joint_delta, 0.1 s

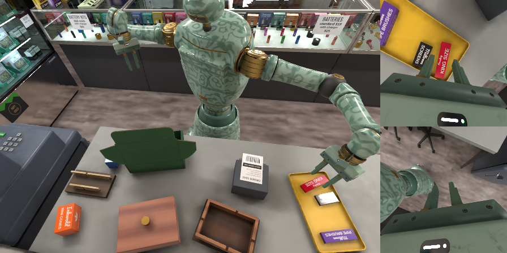R joints 100 66 -48 129 -110 124 -40, 399 -234 1050, 15 31 -94, 91 -42 0, 26. L joints 122 111 -97 83 -112 104 -88, 334 667 901, 33 -17 -93, -47 -88 0, 44. Torso joints 208. Base. Camera 839 537 1601, -45 -44 -78, -64 76 -6

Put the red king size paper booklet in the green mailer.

L506509461504521456508500 B500500500
